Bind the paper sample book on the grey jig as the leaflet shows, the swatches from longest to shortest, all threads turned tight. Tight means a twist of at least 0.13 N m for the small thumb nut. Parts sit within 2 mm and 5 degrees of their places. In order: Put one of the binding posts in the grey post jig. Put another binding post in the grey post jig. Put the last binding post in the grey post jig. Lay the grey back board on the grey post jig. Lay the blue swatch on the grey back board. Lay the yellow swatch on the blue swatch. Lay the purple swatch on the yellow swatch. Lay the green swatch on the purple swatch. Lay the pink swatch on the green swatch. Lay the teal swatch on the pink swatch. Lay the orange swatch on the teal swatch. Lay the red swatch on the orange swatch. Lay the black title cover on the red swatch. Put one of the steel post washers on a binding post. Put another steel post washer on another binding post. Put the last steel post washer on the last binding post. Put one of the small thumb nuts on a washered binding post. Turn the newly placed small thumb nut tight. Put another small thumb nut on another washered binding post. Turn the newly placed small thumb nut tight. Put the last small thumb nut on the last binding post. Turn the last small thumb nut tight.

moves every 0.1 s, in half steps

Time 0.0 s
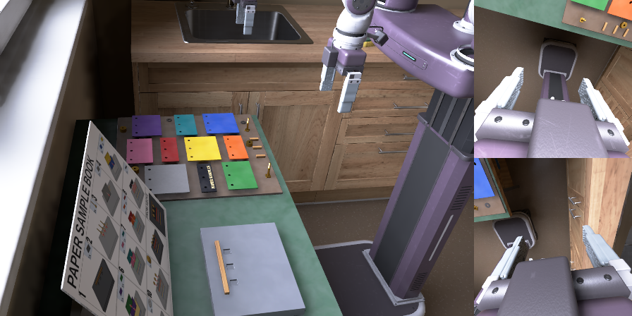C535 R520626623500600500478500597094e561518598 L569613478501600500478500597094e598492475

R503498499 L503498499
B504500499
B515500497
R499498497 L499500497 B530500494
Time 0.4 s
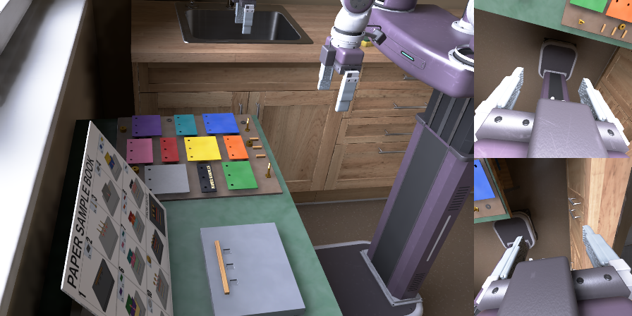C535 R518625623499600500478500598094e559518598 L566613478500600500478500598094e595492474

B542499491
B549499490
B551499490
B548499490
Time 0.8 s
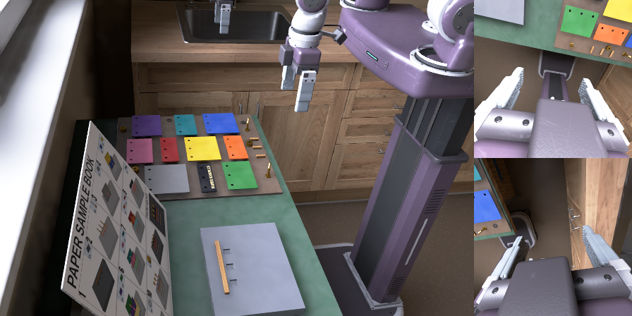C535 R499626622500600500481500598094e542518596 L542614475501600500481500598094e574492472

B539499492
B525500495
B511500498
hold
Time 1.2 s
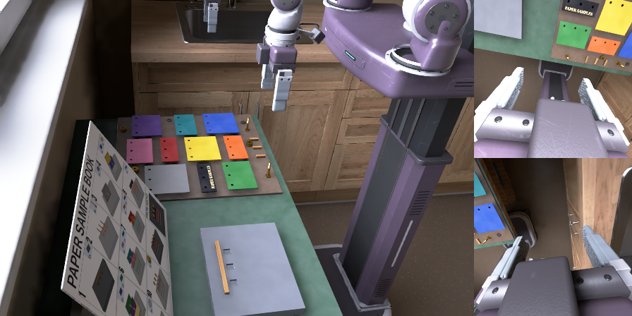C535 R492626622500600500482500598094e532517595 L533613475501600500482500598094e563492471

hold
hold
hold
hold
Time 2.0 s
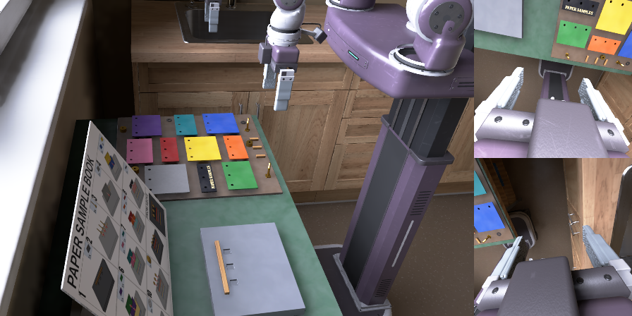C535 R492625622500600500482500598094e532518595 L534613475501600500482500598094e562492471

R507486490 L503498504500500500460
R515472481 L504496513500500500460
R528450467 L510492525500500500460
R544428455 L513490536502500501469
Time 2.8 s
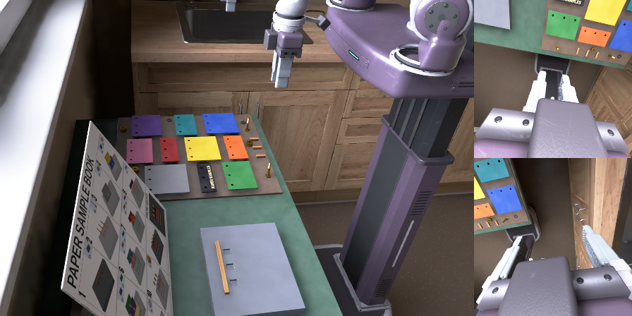C535 R506601606499600501482499598094e547495582 L538610489500600500482501598025e566490478

R535440462 L509492531502500501500
R524460474 L506494519
R512482486 L503496508
hold
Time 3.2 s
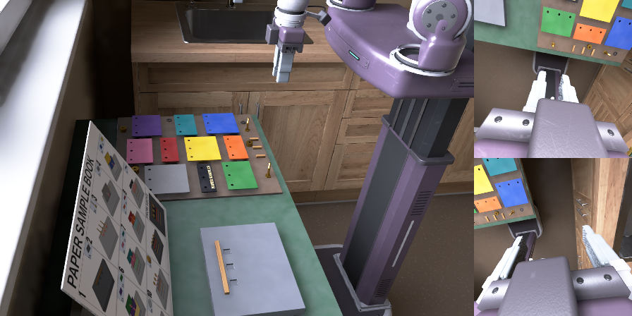C535 R510594602500600500482500598094e554489577 L538609493500600500482500598025e568490480

R501498498
hold
hold
hold
R505496498 L505498498
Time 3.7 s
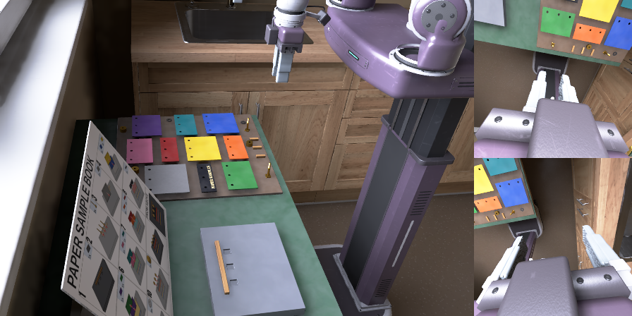C535 R510594602500600500482500598094e554489577 L538609493500600500482500598025e568490480

R506494497 L506496497
hold
hold
hold
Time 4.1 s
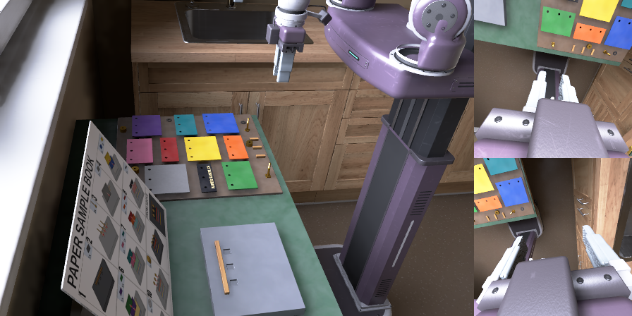C535 R510594602500600500482500598094e554489577 L539609492500600500482500598025e568489480

L503502499
R501506498e500508500 L503506499e499508502
R504516497e500518500 L502516496e500516500
R504524497e500526500 L502526496e503528499
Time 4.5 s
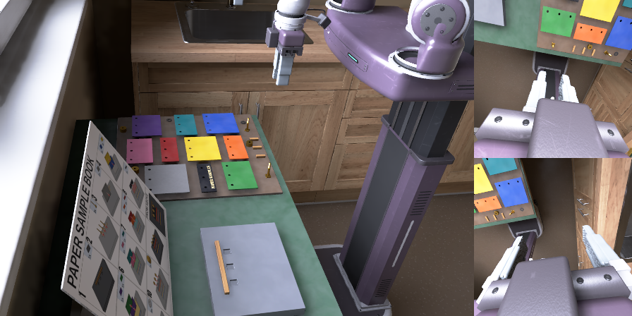C535 R510596602500600500482500598094e554490577 L539612492500600500482500598025e568491480

R503532499e500534500 L504534497e502536501
R501542498e497542501 L503540499e499540502
R502548496e495546502 L503550499e494546503
R504546497e497544501 L501548498e494546503
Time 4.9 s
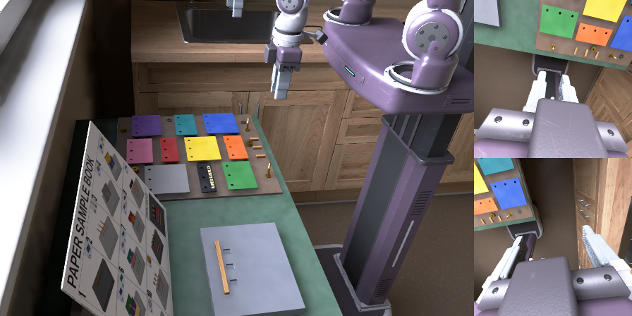C535 R510606601500600500482500598094e553499577 L539622492500600500482500598025e567500480

R503542499e500542500 L501542498e499542502
R503538499e500540500 L503538499e502540501
R504538497e500540500 L504540497e500540500
R504536497e500540500 L504538497e500540500
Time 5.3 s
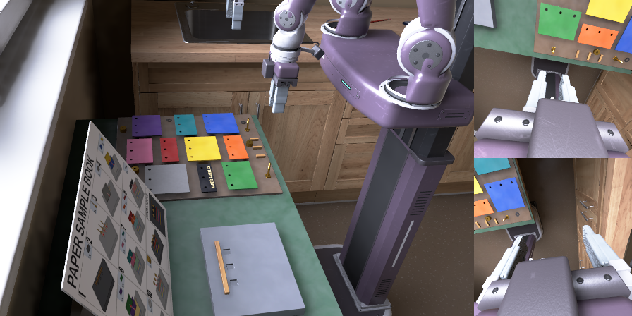C535 R510615601500600500482500598094e553508577 L539631492500600500482500598025e567509480

R501534498e501540498 L501536498e503538499
R501538498e500542500 L501538498e502540501
R503538499e500540500 L501538498e502540501
R503540499e500540500 L503540499e499542502
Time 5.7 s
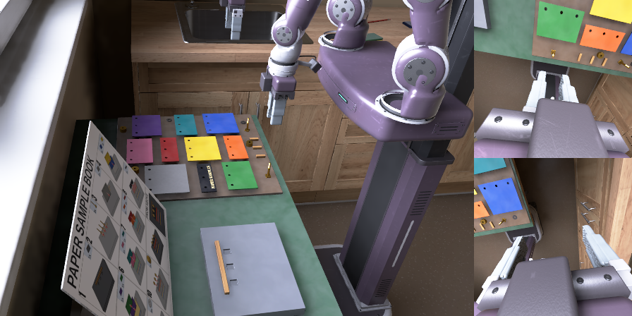C535 R510624602500600500482500598094e553517577 L539639492500600500482500598025e567518480

R503538499e500540500 L503540499e500540500
R502536496e501540498 L504538497e503540499
R502538496e501540498 L504538497e503540499
R503540499e500542500 L503540499e500542500
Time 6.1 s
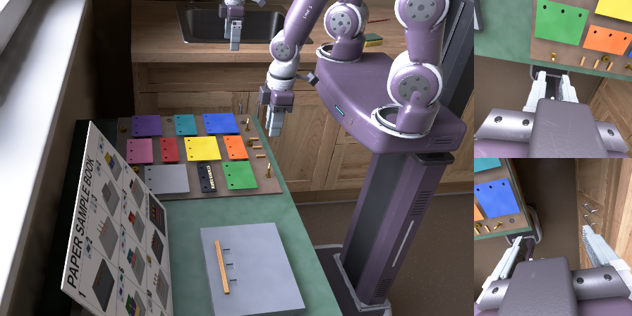C535 R510633601500600500482500598094e553526577 L539648492500600500482500598025e567527480

R503540499e500542500 L501540498e499542502
R503538499e500540500 L501540498e500540500
R501536498e501540498 L503538499e500540500
R504536497e500540500 L503538499e502540501
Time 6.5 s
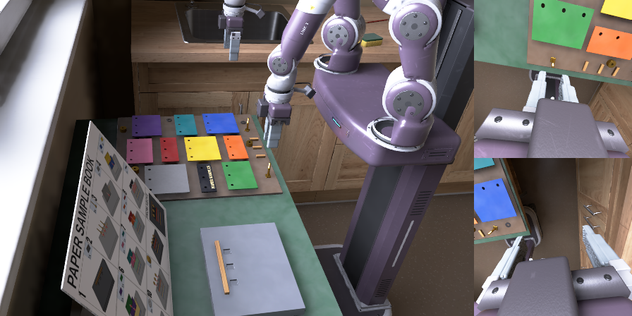C535 R510642602500600500482500598094e553534577 L539657492500600500482500598025e567536480

R504538497e500540500 L504538497e500540500
R503538499e500540500 L502538496e500540500
R501536498e500540500 L501538498e500540500
R501534498e501538498 L501536498e503538499
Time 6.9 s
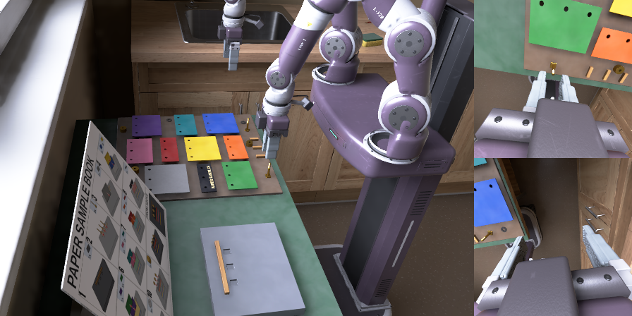C535 R510650601500600500482500598094e553543577 L539665492500600500482500598025e567544480

R501528498e506536497 L503528499e508534497
R503516499e506526497 L503518499e508524497
R504506497
hold
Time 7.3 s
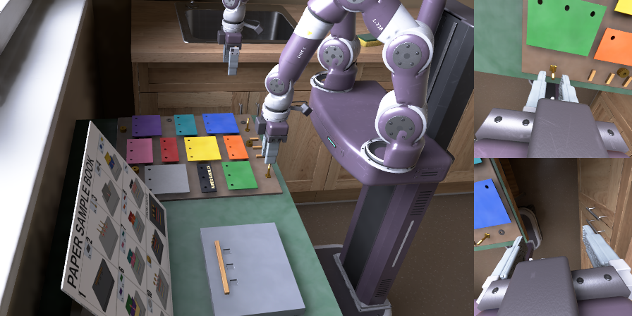C535 R510653601500600500482500598094e554548577 L539669492500600500482500598025e569549480

hold
hold
R503498499
hold
L501508498
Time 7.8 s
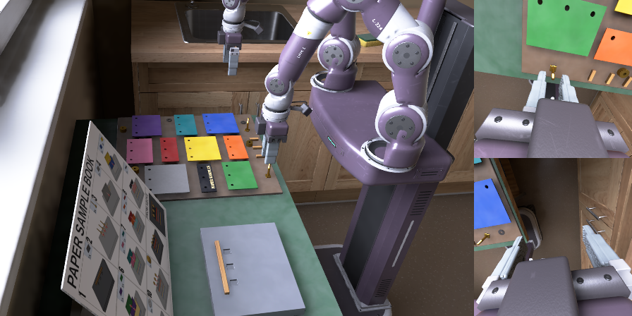C535 R510654602500600500482500598094e554548577 L539669492500600500482500598025e568549480

L501516498
L500528500
L499538502499502502500
L502536501
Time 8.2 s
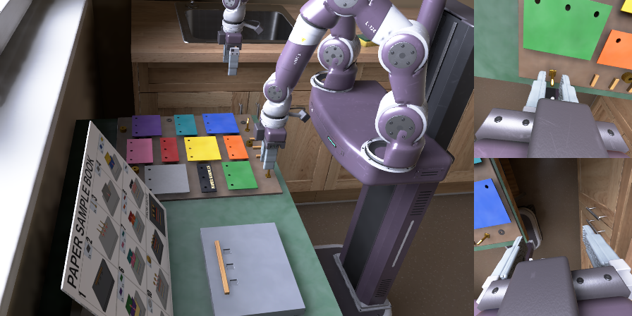C535 R510653601500600500482500598094e554548577 L538675493500600500483500598025e564553482

L501526498
L501512498
hold
L503500499
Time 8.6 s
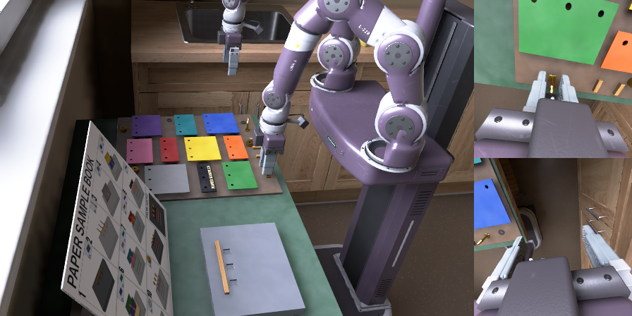C535 R510654602500600500482500598094e554548577 L538678493500600500483500599025e561556483

L503500499500500500475
hold
L501498498
hold
hold
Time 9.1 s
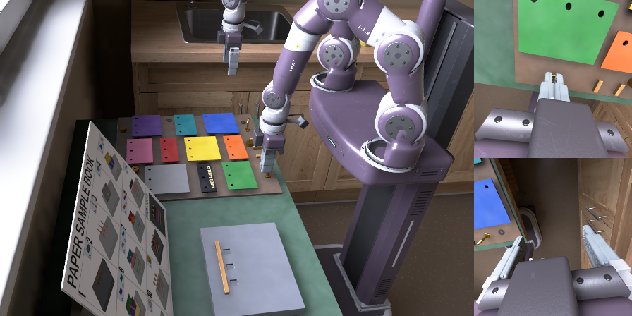C535 R510654602500600500482500598094e554548577 L538678493500600499483500599005e561556483

L503492499
L501484498
L502468492
L500456482
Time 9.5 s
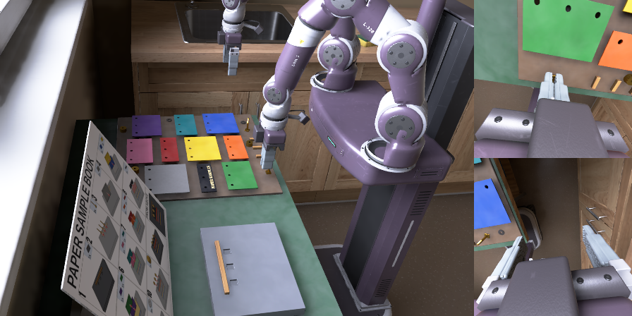C535 R510654602500600500482500598094e554548577 L538674492500600500483500599005e564553482

L492462458499500497500
L483476428497500496500
L475488408496500495500
L473496396496500495500
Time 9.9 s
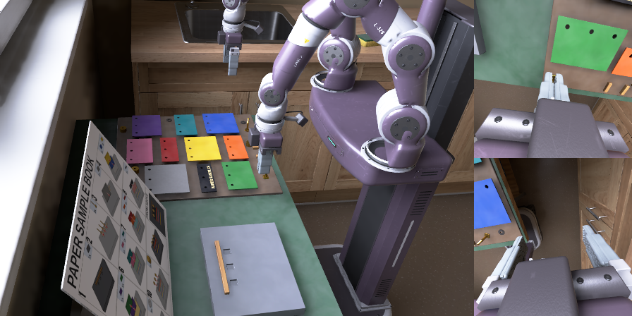C535 R510654601500600500482500598094e554548577 L534669477503600499483501599005e565550473

L474500394495500497500
L475500395493500496500
L475498395493500496500
L475498392493500496500
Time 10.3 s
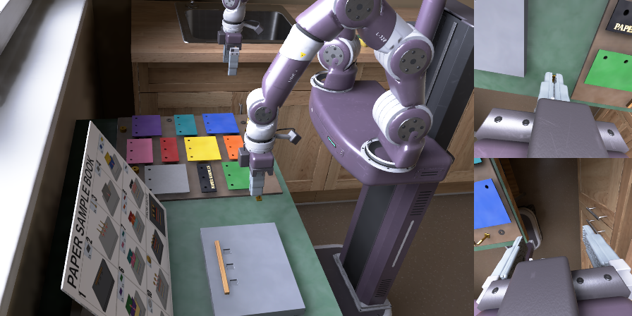C535 R510654601500600500482500598094e554548577 L528669455506600497483504599005e561552461

L475500392493500496500
L475500392494500495500
L475500392
L475500395495500497500
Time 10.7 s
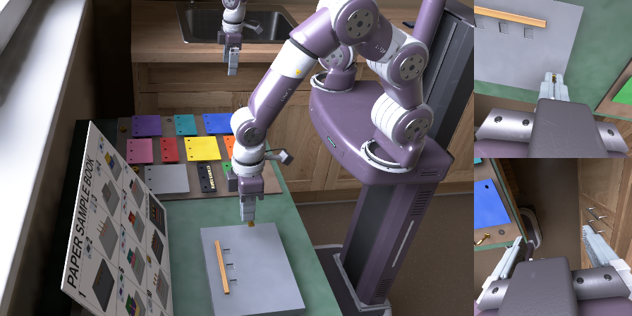C535 R510654601500600500482500598094e554548577 L522669432509599495483506598005e557556450

L474498394493500496500
L474498394494500495500
L474500394496500495500
L474502397495500497500
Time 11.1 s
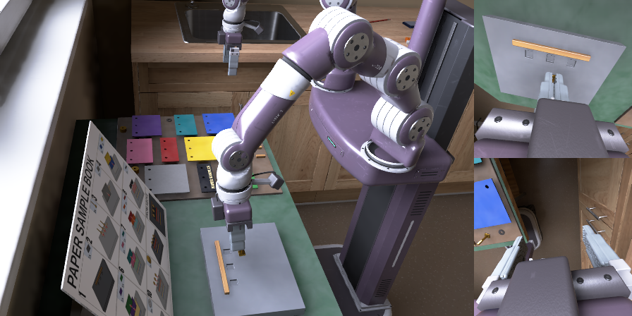C535 R510653601500600500482500598094e554548577 L516669410513599493484509598005e553562438

L479504415495500497500
L485508438
L493512465496502500500
L498512486
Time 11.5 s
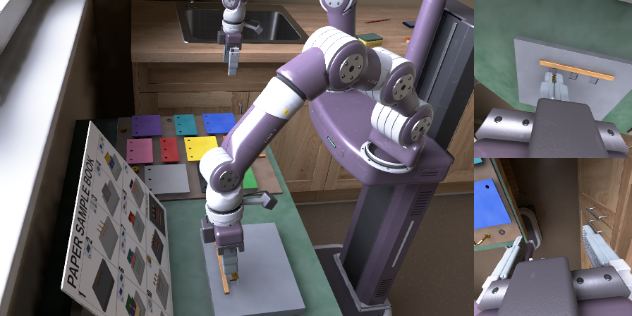C535 R510653601500600500482500598094e554548577 L513671399514599490485512598005e550569432

L501506498
L502502501
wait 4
L502498501
L501498503
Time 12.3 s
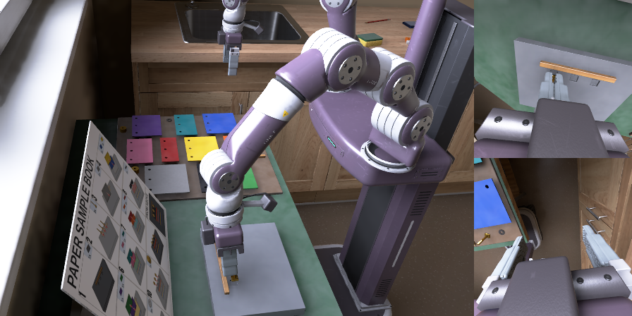C535 R510653601500600500482500598094e554548577 L513672399514599490485512598005e550569431

hold
hold
hold
L502502501
L504506500501500498500
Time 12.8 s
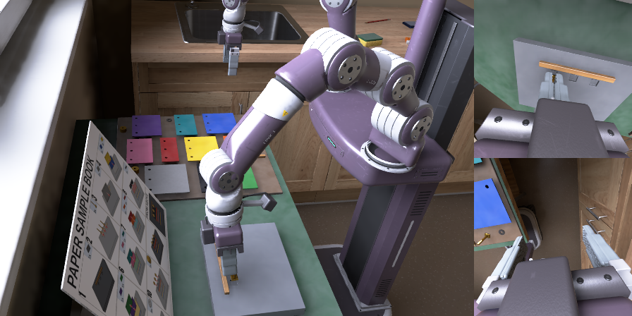C535 R510653601500600500482500598094e554548577 L513672399514599490484512598005e550569431

L505510498503500499500
L504512497
L503508499
L501504498
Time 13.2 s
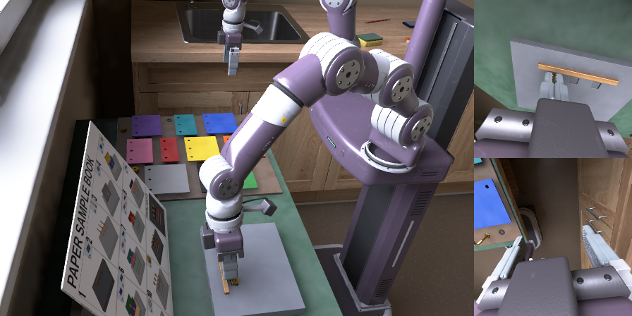C535 R510653601500600500482500598094e554548577 L513675399514599491485511598005e549571430

L500502500
L499500502
L498498504
L495498504
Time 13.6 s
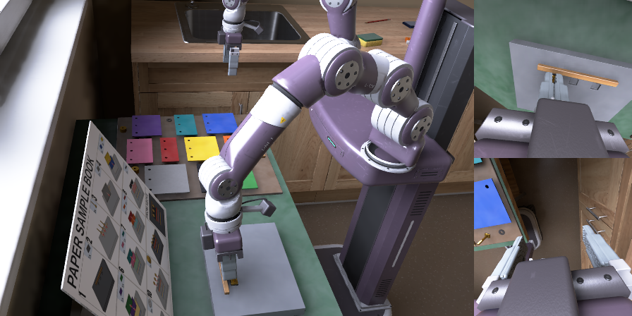C535 R510653601500600500482500598094e554548577 L513675399514599491485511598005e549571431

L499500502504500502500
L502502501505500507500
L504504500509500514500
L505502498513500518500
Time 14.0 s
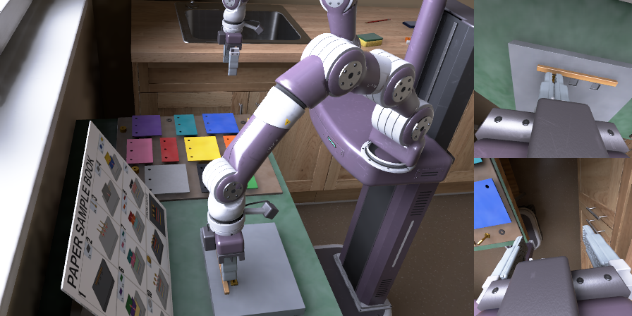C535 R510653601500600500482500598094e554548577 L513676399509599494484507598005e550571429

L505500498511498517500
L505500498507498513500
hold
L503498499
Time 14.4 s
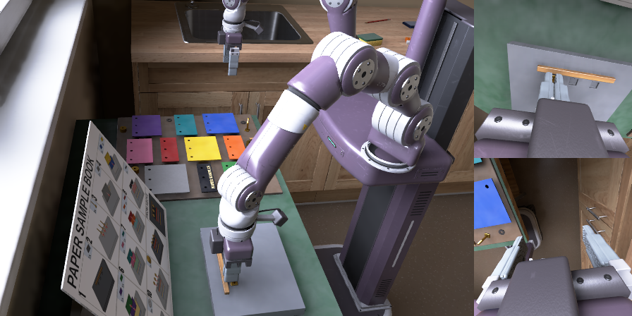C535 R510653601500600500482500598094e554548577 L513676398500600500483500599005e554569427

hold
hold
L503498499500500500520
hold
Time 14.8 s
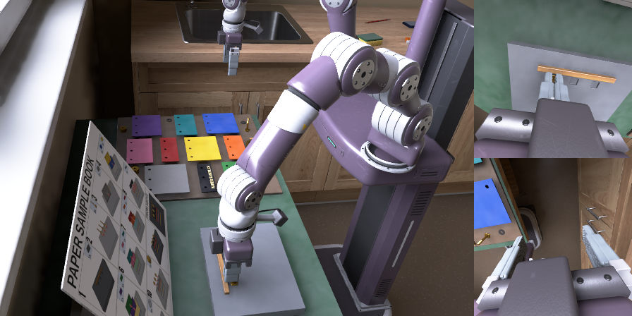C535 R510653601500600500482500598094e554548577 L514676398501600501483500599019e554569427

hold
hold
L502496501
L501486503
L501470503
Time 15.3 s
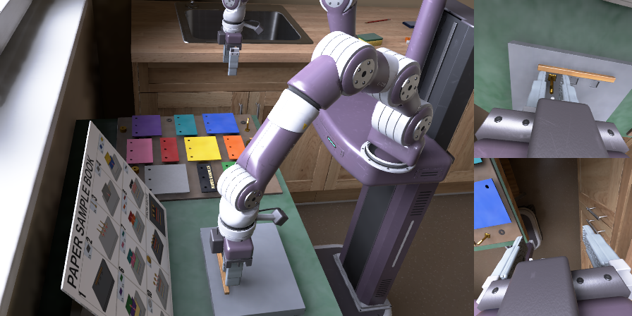C535 R510653601500600500482500598094e554548577 L513675398501600500483500599025e554568427

L500448504
L494432511
L481442533500500504500
L463460555500500509500
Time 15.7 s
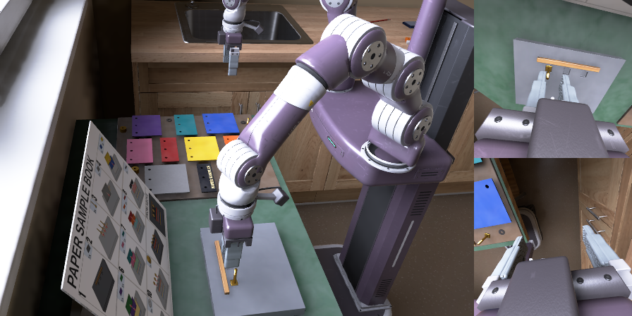C535 R510653601500600500482500598094e554548577 L511663402499600500483500599025e557562432

L447478576499500511500
L438490590499500511500
L435496595498500512500
L433496594498500512500
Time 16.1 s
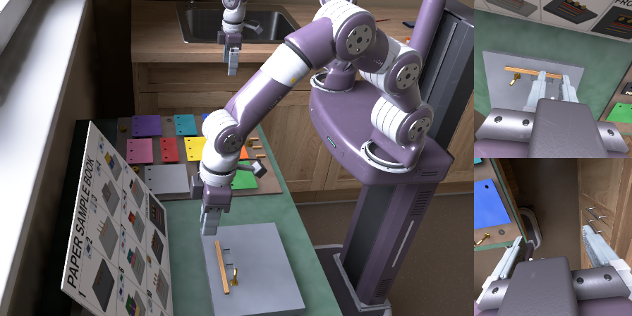C535 R510654601500600500482500598094e554548577 L499660419491600498483500599025e554559442

L433496594500500513500
L433498596499500515500
L435498595499500515500
L435496595499500515500
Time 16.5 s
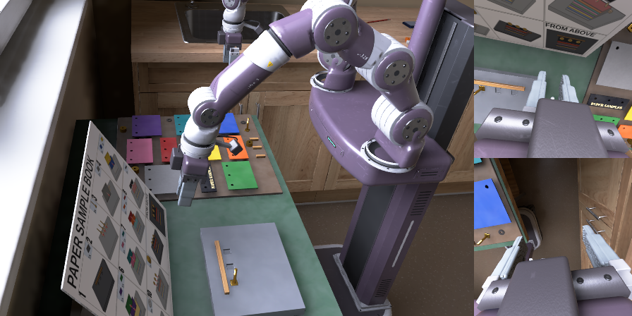C535 R510654601500600500482500598094e554548577 L485660440482598496483501599025e549561453

L433496594499500515500
L434496592500500513500
L436496593500500513500
L433496591499500515500
